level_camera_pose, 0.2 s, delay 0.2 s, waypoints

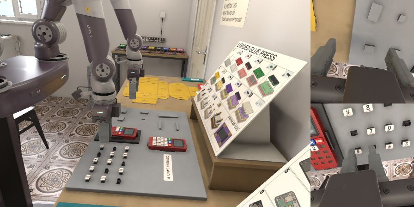R -134 364 569, 0 100 1, -3 1 -100, 24. L -76 330 899, 1 100 0, -3 0 -100, 94. Base. Camera 1274, 3 39 92, 100 -7 0
R467591392500600501497501400024 L481583475501600500497500400094 B500500500

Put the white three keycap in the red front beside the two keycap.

R462593371500600500498500400024 L481583475500600500497500400094
